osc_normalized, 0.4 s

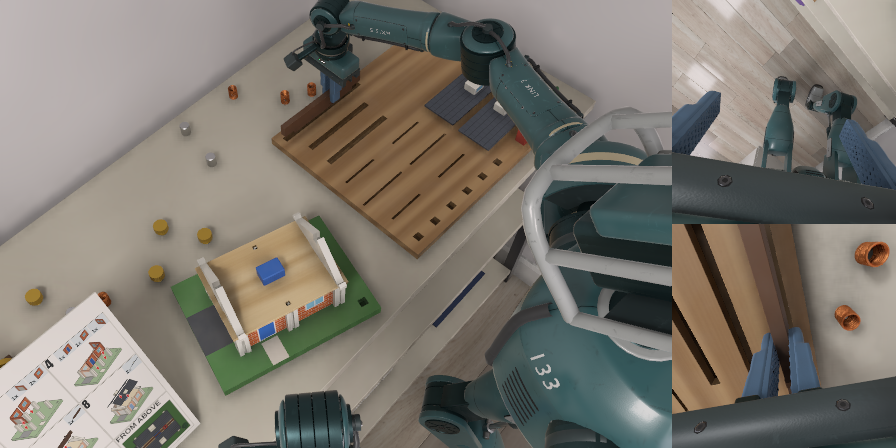R 485 -603 57, 1 -1 -100, 83 -56 1, 11. L 349 187 261, 0 0 -100, 0 -100 0, 110. Base. Camera 295 368 1114, 10 -53 -84, -98 -18 0

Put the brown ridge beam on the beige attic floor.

[-0.003, 0.488, 0.236, -0.042, -0.059, -0.071, 0.99, 0.000, 0.000, 0.000, 0.000, 0.000, 0.000, -1.00, 0.000, 0.000, 0.000]
